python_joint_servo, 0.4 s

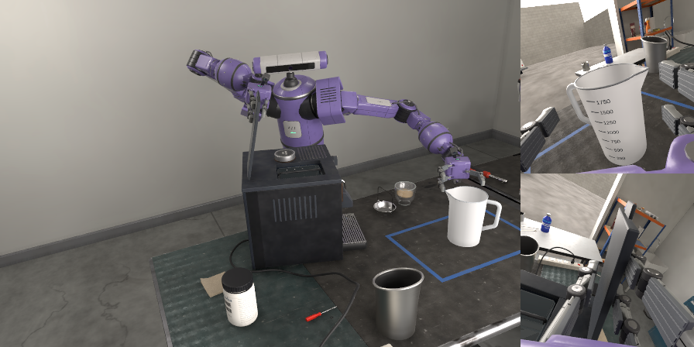R joints 140 57 -99 118 -143 55 87, 610 95 559, 91 39 -17, 42 -87 25, 26. L joints -42 58 34 79 19 37 -127, 276 781 189, 98 20 -4, 19 -98 -3, 128. Torso joints 525. Camera 1906 742 987, -81 -41 -42, -41 91 -10
right.servo_j([2.449, 0.994, -1.723, 2.056, -2.500, 0.963, 1.525])
right.gripper.move(0.026)
left.servo_j([-0.738, 1.009, 0.592, 1.379, 0.329, 0.638, -2.213])
left.gripper.move(0.128)
torso.move(0.525)

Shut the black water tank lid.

right.servo_j([2.525, 0.810, -1.787, 2.060, -2.520, 1.116, 1.419])
right.gripper.move(0.029)
left.servo_j([-0.739, 1.009, 0.594, 1.380, 0.330, 0.640, -2.213])
